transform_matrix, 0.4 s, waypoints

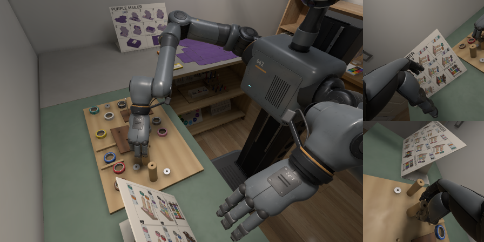R 623 -22 100, 1 -1 -100, 50 86 0, 25, tips 17 24 124, 25 66 125, 6 65 125, -13 41 67. L 498 322 269, 0 0 -100, -100 0 0, 96, tips 17 13 122, 29 -106 123, 6 -107 125, -18 -107 121. Base. Camera 707 388 660, -34 -62 -71, -90 44 5
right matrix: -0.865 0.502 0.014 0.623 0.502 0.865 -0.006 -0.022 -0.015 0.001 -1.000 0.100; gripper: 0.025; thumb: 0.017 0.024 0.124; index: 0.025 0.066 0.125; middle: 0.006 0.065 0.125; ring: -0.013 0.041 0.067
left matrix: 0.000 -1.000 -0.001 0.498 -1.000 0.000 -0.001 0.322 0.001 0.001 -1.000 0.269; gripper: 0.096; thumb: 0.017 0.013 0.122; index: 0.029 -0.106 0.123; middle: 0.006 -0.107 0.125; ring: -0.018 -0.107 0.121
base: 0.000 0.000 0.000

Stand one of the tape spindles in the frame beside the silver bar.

right matrix: -0.865 0.502 0.013 0.619 0.502 0.865 -0.006 -0.039 -0.015 0.001 -1.000 0.154; gripper: 0.008; thumb: 0.018 0.038 0.121; index: 0.025 0.062 0.124; middle: 0.006 0.060 0.123; ring: -0.013 0.041 0.063
left matrix: 0.000 -1.000 -0.001 0.499 -1.000 0.000 -0.001 0.322 0.001 0.001 -1.000 0.269
